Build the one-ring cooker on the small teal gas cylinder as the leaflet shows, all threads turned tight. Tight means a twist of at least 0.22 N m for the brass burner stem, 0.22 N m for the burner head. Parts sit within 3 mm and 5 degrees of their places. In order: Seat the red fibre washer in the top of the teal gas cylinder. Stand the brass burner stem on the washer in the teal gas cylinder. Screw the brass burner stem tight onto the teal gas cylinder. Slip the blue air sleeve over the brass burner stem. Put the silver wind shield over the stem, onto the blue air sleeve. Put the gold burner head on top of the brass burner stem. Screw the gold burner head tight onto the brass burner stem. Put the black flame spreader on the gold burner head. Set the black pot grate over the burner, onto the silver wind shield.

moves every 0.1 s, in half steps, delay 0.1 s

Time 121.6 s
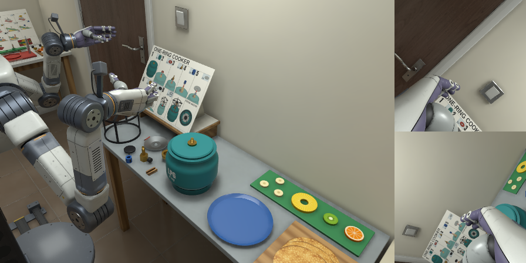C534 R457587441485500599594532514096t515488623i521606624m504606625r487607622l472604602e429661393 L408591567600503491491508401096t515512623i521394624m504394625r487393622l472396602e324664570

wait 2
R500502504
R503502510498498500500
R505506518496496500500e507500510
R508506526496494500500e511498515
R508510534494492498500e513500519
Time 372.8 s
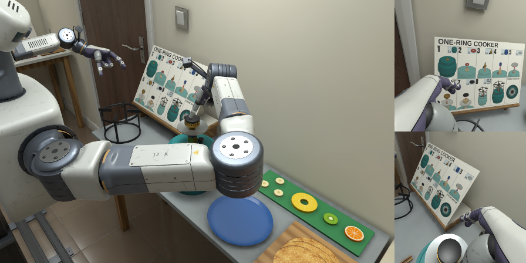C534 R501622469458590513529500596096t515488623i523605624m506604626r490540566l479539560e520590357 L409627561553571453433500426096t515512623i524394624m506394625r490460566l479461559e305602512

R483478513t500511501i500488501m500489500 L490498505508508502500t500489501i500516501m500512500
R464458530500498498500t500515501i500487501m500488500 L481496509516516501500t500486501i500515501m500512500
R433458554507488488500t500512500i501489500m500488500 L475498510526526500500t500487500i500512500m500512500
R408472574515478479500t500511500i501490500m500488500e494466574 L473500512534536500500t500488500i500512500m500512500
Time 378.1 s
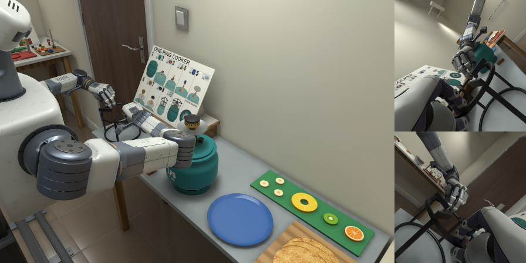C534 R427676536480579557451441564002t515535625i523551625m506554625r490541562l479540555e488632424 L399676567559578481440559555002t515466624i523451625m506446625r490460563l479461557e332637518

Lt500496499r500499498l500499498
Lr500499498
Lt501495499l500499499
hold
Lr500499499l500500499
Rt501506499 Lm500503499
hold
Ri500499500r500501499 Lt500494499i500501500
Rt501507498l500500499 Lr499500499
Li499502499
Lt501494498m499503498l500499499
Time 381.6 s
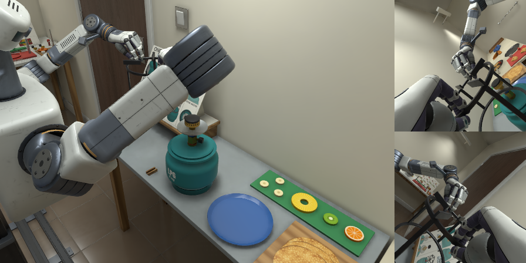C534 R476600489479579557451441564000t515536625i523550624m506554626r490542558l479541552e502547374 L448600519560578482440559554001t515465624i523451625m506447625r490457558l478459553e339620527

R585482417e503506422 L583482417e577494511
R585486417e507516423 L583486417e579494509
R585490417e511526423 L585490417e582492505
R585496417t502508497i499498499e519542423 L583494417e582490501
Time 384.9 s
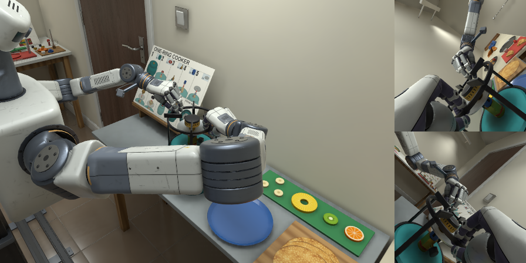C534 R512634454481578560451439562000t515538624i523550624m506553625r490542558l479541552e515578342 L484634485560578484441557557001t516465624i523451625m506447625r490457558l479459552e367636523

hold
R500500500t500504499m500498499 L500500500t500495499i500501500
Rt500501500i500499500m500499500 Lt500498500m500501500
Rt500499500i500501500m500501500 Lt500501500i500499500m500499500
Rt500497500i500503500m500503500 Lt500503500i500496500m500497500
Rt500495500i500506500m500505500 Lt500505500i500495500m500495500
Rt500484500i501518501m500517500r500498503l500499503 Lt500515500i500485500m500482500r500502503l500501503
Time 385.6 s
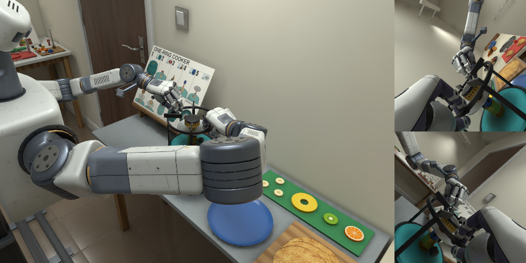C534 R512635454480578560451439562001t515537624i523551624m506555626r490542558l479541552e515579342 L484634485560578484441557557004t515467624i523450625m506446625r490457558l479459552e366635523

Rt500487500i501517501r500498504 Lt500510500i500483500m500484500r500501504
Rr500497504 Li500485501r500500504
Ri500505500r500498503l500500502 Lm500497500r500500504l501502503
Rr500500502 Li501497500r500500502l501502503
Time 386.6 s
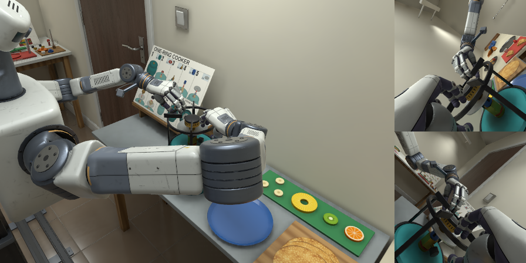C534 R512635454481578560451439562034t515522624i524571625m506572626r490539565l478540558e515578342 L484634485560578484441557557034t515478624i524429625m506428625r490459566l479462559e366635523

R500498498l501499501 L498498500
R502492494 L490490503
R503484486 L482478503
R503474476 L468462504
R498468466 L456450505
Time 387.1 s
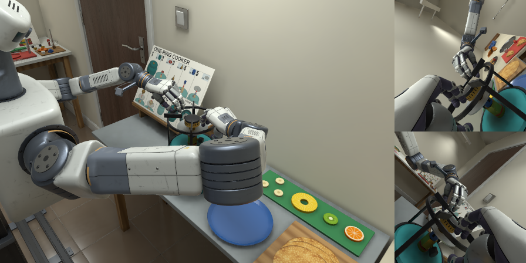C534 R512633453480578560451439562034t515522624i524571625m506572626r490540566l479539559e514578340 L483632485560578484441557557034t515478624i524429625m506428625r490460566l479462559e365635524

R491464454506498504500e481500451 L438440504
R483464445515496509500e478518437 L430434500
R478468441525494515500 L426436496
R479474445527494516500 L432440494
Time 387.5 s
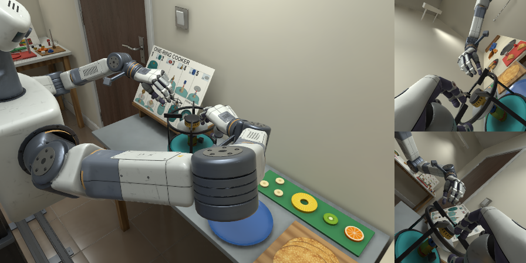C534 R511627446478575563451436560034t515522624i524571625m506572626r490540566l479539559e511578331 L472622486561578484441558557034t515478624i524429625m506428625r490460566l479462559e357629526

R481480451525494515500e480558441 L442448495
R486482461519496511500e483548457 L454458497
R490488475512498507500 L472476500
hold
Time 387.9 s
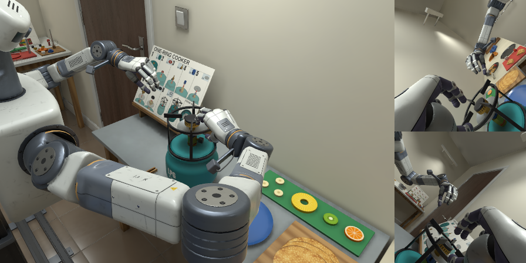C534 R507622436470562573456423547034t515522624i524571625m506572626r490540566l479539559e507588320 L461612485561578484441557557034t515478624i524429625m506428625r490460566l479462559e348624528

hold
hold
hold
hold
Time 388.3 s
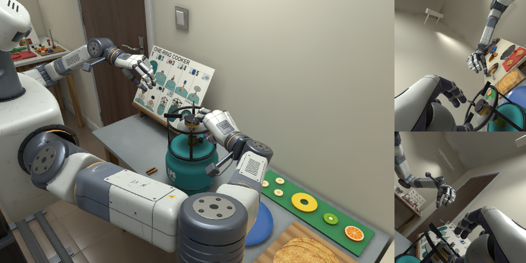C534 R506621435469559574457421545034t515522624i524571625m506572626r490540566l479539559e506590318 L459610485560578484441557557034t515478624i524429625m506428625r490460566l479462559e347623528

hold
hold
L500500500
hold
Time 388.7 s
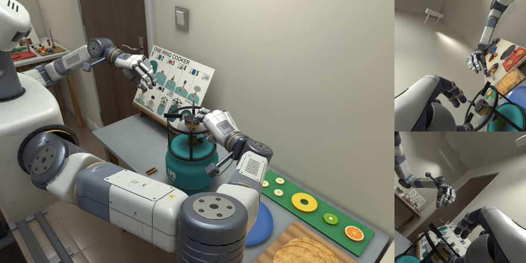C534 R506621435469559574457421545034t515522624i524571625m506572626r490540566l479539559e506589318 L459610485560578484441557557034t515478624i524429625m506428625r490460566l479462559e347623528

hold
hold
hold
hold
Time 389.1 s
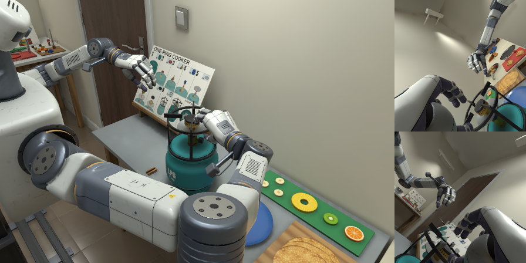C534 R506621435469559574457421545034t515522624i524571625m506572626r490540566l479539559e506589318 L459610485560578484441557557034t515478624i524429625m506428625r490460566l479462559e347623528

hold
hold
hold
hold
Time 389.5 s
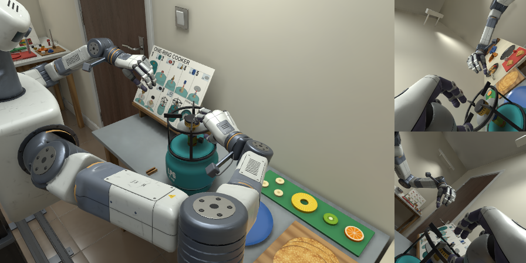C534 R506621435469559574457421545034t515522624i524571625m506572626r490540566l479539559e506589318 L459610485560578484441557557034t515478624i524429625m506428625r490460566l479462559e347623528

done
